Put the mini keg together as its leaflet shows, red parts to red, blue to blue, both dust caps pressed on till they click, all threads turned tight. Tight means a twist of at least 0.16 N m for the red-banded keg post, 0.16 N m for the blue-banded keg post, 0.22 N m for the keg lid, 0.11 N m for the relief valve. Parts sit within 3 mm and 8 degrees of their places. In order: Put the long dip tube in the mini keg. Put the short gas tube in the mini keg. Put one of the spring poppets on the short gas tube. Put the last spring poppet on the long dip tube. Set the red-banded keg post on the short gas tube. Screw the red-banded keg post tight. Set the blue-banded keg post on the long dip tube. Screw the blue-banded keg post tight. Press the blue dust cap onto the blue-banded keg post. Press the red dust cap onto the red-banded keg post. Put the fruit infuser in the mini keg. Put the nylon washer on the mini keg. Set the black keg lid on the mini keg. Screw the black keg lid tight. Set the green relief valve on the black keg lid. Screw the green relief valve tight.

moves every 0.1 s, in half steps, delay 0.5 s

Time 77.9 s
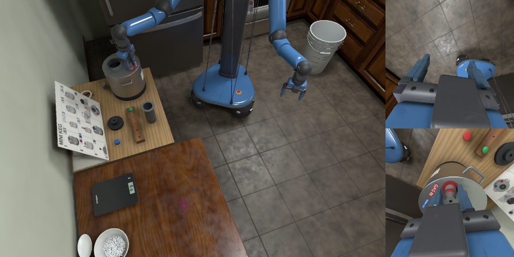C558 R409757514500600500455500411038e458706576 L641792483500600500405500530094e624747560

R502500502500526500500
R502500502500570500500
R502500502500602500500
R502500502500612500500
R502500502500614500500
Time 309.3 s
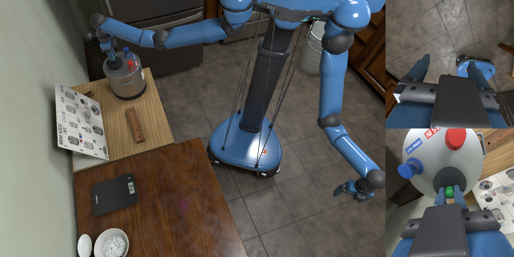C558 R384747522500600500502500400033e461705507 L677794335500600500404500529094e659749412

R500500500500384500500
R500500500500384500500
R500498500500386500500
R500498500500386500500
R500498500500384500500
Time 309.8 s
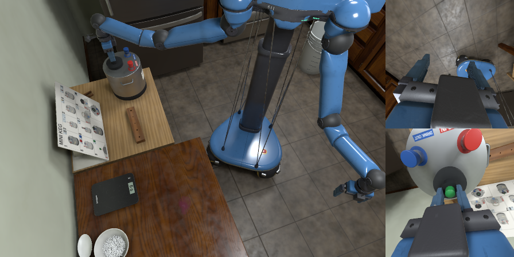C558 R384747522500600500548500412033e461705508 L677794335500600500404500529094e659749412

R500500500500384500500
R500500500500384500500
R502500500500384500500
R502500500500384500500
R500500500500384500500
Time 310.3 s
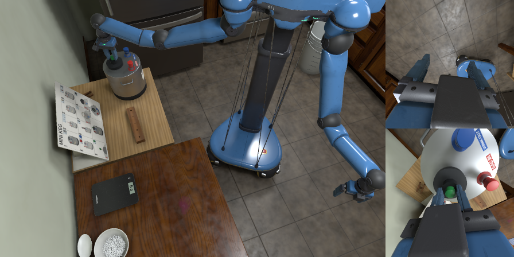C558 R384747522500600500600500503033e461705508 L677794335500600500404500529094e659749412

R500500500500384500500
R500498500500386500500
R500498502502386500500
R500500502502384500500
R502500500500384498500
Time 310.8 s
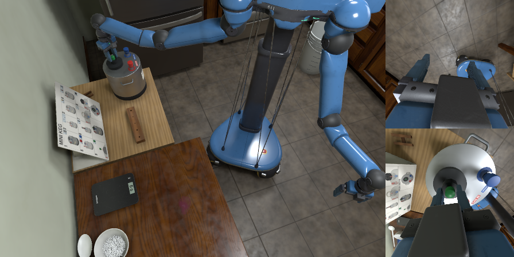C558 R384747522500600500541500591033e461705508 L677794335500600500404500529094e659749412

R502500500500384498500
R500498500500384500500
R500498500500384500500
R500500500500394500467
R500500500500434500500
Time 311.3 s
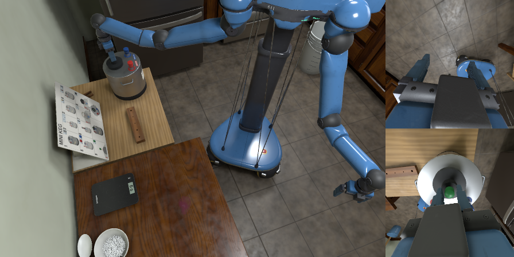C558 R384747522500600500437500578033e461705508 L677794335500600500404500529094e659749412

hold
hold
R500500500500500500500
hold
R500500500500508500500
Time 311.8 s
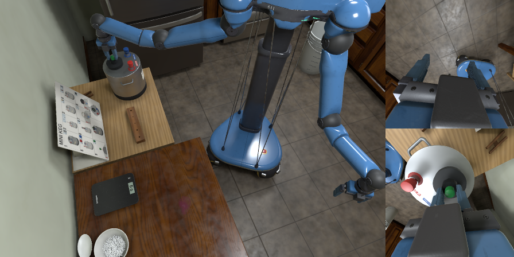C558 R384747522500600500401500486033e461705507 L677794335500600500404500529094e659749412

R500500500500550500500
R500500500500592500500
R500500500500612500500
R500500500500616500500
R500500500500616500500
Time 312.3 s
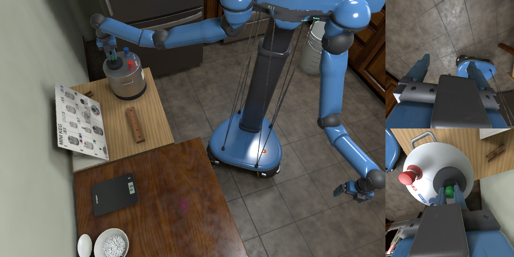C558 R384747522500600500401500483023e461705507 L677794335500600500404500529094e659749412

R500500500500616500500
R498500500500616500500
R498500500500614500500
R498500500502616502500
R498500500502616500500
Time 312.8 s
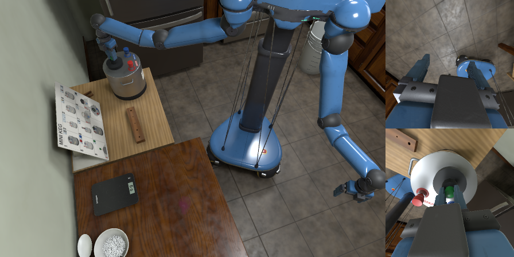C558 R384747522500600500426500567023e461705507 L677794335500600500404500529094e659749412

R498500500500616500500
R500500502502616502500
R500500502502616500500
R500500502500616500500
R500500500502616500500
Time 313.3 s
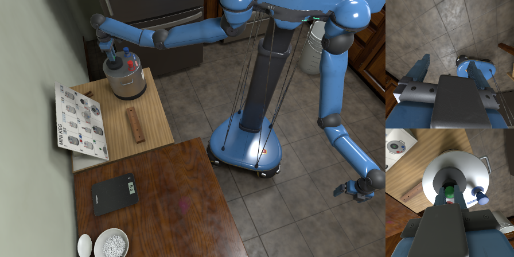C558 R385747522500600500527500596023e461705507 L677794335500600500404500529094e659749412

R500500500502616500500
R500500500500616500500
R500500502500614500500
R500500502500614500500
R500500500500616498500
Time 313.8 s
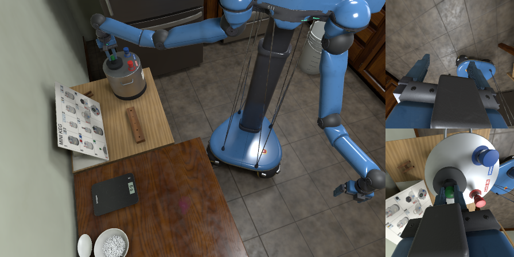C558 R384747522500600500598500519023e461705507 L677794335500600500404500529094e659749412

R500500500500616500500
R500500500500608500500
R500500500500568498500
hold
hold
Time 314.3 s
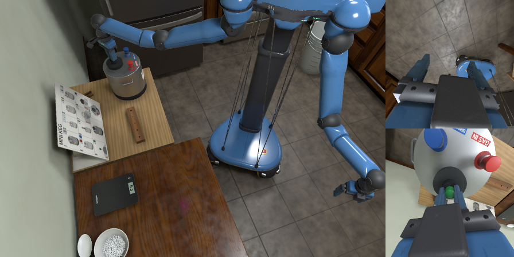C558 R384747522500600500561500421023e461705508 L677794335500600500404500529094e659749412

R500500500500500500500
hold
hold
R500500500500500500511
hold
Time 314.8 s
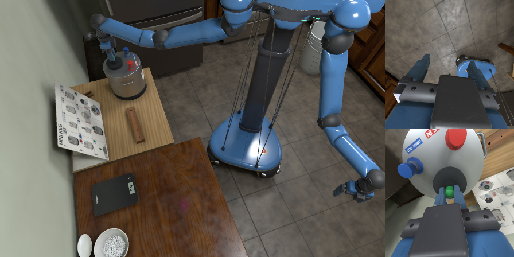C558 R384747522500600500502500400023e461705507 L677794335500600500404500529094e659749412

hold
hold
R500498502500492500500
R500498502500450500500
R502500500500408500500
R502500500500390500500
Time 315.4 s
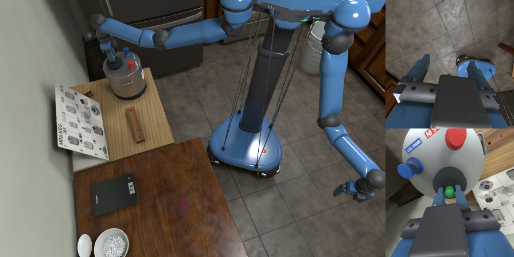C558 R384747522500600500502500400034e461705507 L677794335500600500404500529094e659749412

R500500500500386498500
R500498500500384498500
R500498500500384500500
R500500500498384500500
R500500500498384500500
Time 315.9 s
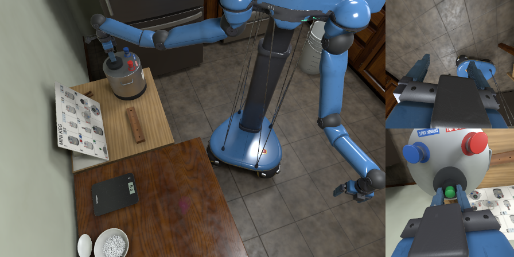C558 R384747522500600500557501418034e461706507 L677794335500600500404500529094e659749412

R500498500500386500500
R500500500500386500500
R500500500500384500500
R500498502500384500500
R502500500500386500500
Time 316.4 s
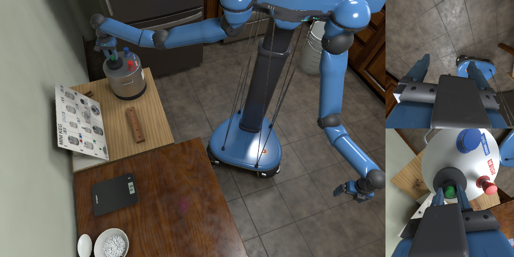C558 R384747522500600500599500515034e461705508 L677794335500600500404500529094e659749412

R502500500500386500500
R500500500500384500500
R500498500500384500500
R500500500500386500500
R500500500500386500500
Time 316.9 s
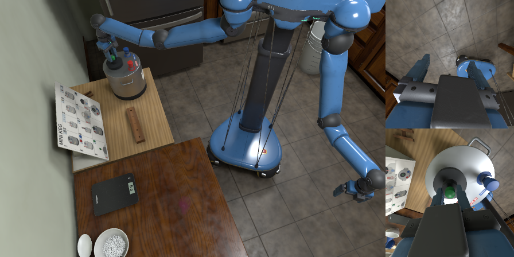C558 R384747522500600500532500595034e461705508 L677794335500600500404500529094e659749412

R500500500500384500500
R500498500502384500500
R500498500502386500500
R500500500500394500500
R500500500500434500500
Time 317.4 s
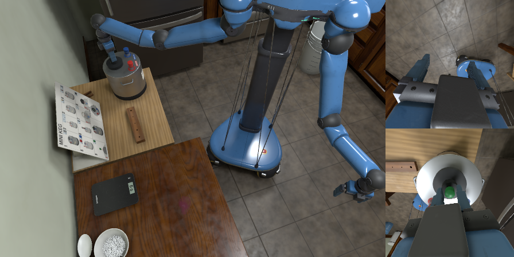C558 R384747522500600500430500571034e461705508 L677794335500600500404500529094e659749412

R500500502500476500500
hold
R502498500
hold
R500500500
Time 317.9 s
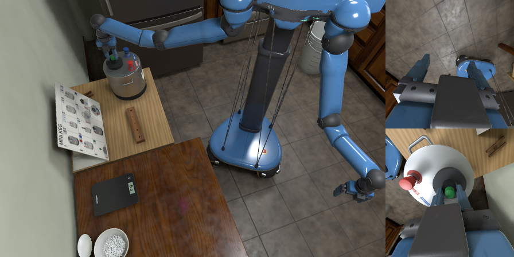C558 R384747522500600500401500485034e461705507 L677794335500600500404500529094e659749412

hold
hold
R500498500500500500494
hold
hold
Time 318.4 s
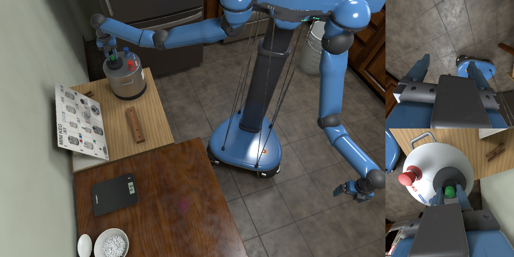C558 R384747522500600500401500483034e461705507 L677794335500600500404500529094e659749412

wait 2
R500500500500500500494
hold
R500500500500500500494
hold
R500500500500500500494
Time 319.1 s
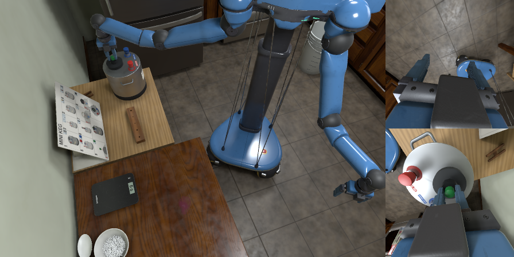C558 R384747522500600500401500483028e461705507 L677794335500600500404500529094e659749412

R500500500500508500500
R500500500500546500500
R500500500500586500500
R500500500500604500500
R500500500500608500500
R500500500500608500500
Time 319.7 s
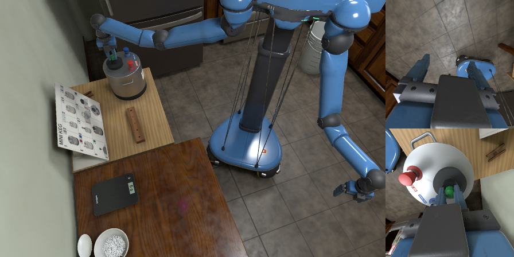C558 R384747522500600500401500484023e461705507 L677794335500600500404500529094e659749412

R500500500500608500500
R500500500500608500500
R500500500500608500500
R500500500500610500500
R500500500500608500500
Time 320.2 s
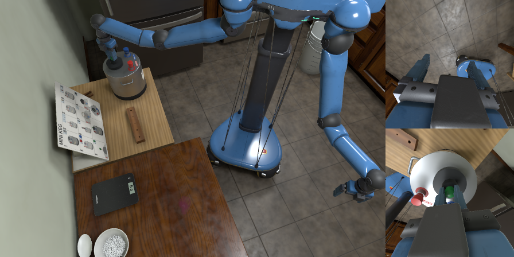C558 R384747522500600500423500564023e461705507 L677794335500600500404500529094e659749412

R500500500500608500500
R500500500500608500500
R500500500502608500500
R500500500502608500500
R500500500500608500500
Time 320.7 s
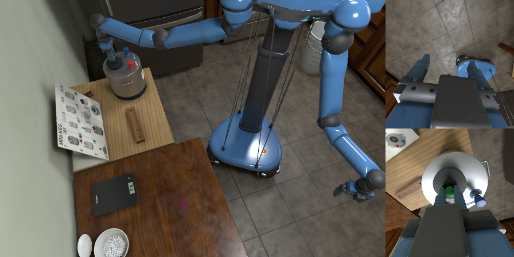C558 R384747522500600500516500599023e461705508 L677794335500600500404500529094e659749412

R500500500500608500500
R500500500502608500500
R500500500502608500500
R500500500500608500500
R500500500500606500500
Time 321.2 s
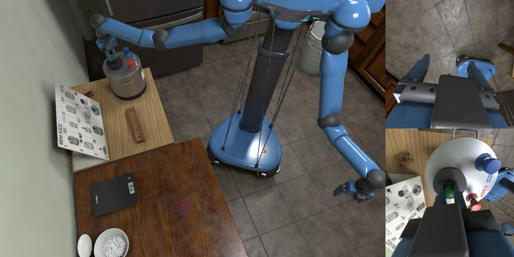C558 R384747522500600500593500537023e461705508 L677794335500600500404500529094e659749412

R500500500500598500500
R500500500500588500500
R500500500500574500500
R500500500500560500500
R500500500500548500500
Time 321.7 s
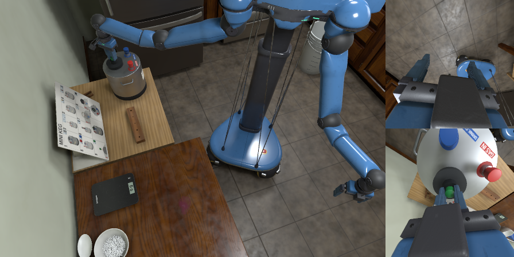C558 R384747522500600500579500439023e461705507 L677794335500600500404500529094e659749412

R500500500500536500500
R500500500500526500500
R500500500500518500500
R500500500500510500500
hold
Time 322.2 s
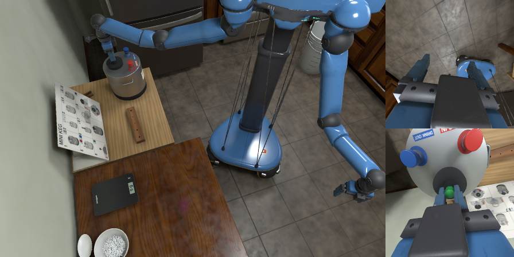C558 R384747522500600500520500402023e461705507 L677794335500600500404500529094e659749412

hold
hold
hold
R500500500500502500513
hold
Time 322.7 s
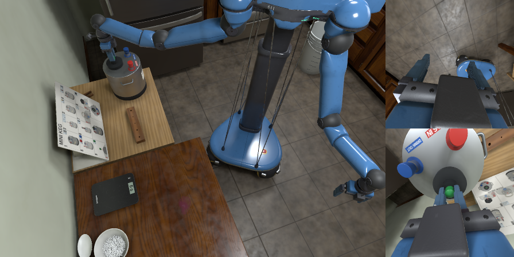C558 R384747522500600501504501400023e461705507 L677794335500600500404500529094e659749412

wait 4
R500490500
R500474500
R493458503499498504500
R483450506501494508500
R479452507504488517500
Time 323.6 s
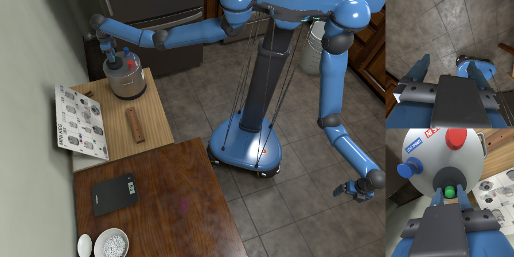C558 R384747522500600501503500400036e461705507 L677794335500600500404500529094e659749412

R485460504508486529500
R493464503511488538500
R498462500511488538500
R502450498510488530500
R507442497509488522500
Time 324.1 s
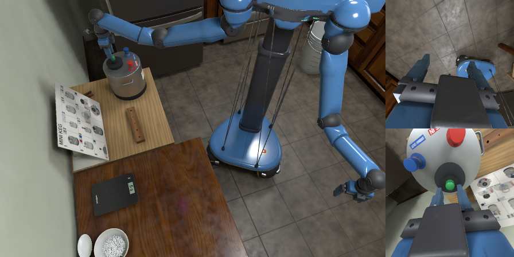C558 R382738523495600501506501400036e460702508 L677794335500600500404500529094e659749412

R506456499506490513500
R502478498503494505500
R500490500
R500496500500498500500
hold
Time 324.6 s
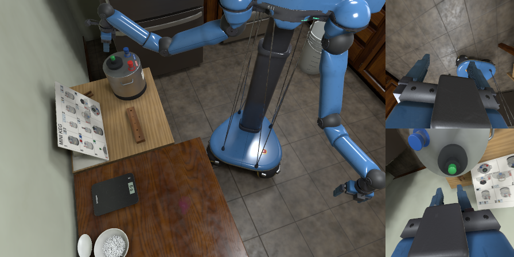C558 R381725523464593507516514402036e466717506 L677794335500600500404500529094e659749412

hold
R500500500500500500540
R500500500500500500540
R500500500500500500540
R500500500500500500540
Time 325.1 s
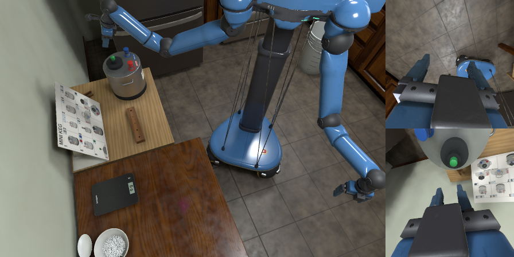C558 R381721523460591508520517403036e466717506 L677794335500600500404500529094e659749412

R500500500500500500540
R502498500500500500540
R502498500500500500528
hold
hold
hold
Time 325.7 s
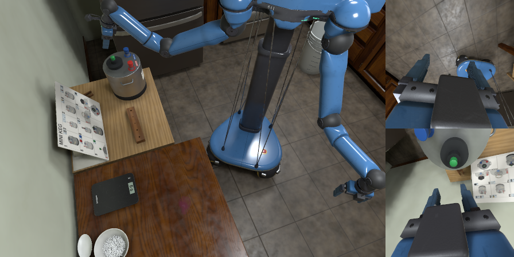C558 R381721523460591508520517403066e466717506 L677794335500600500404500529094e659749412

hold
hold
hold
hold
hold
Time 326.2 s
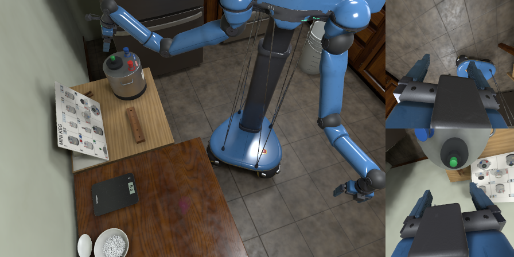C558 R381721523460591508520517403094e466717506 L677794335500600500404500529094e659749412

hold
hold
hold
hold
hold
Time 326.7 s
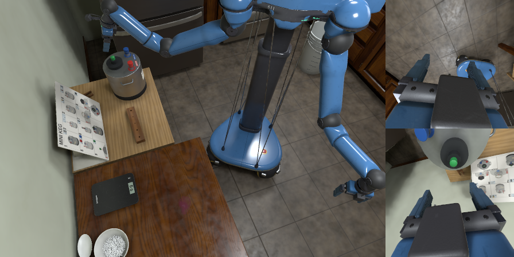C558 R381721523460591508520517403094e466717506 L677794335500600500404500529094e659749412

hold
hold
hold
hold
hold
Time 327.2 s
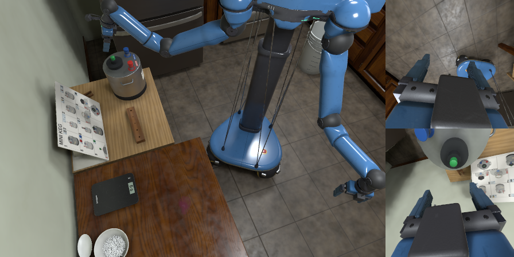C558 R381721523460591508520517403094e466717506 L677794335500600500404500529094e659749412

done
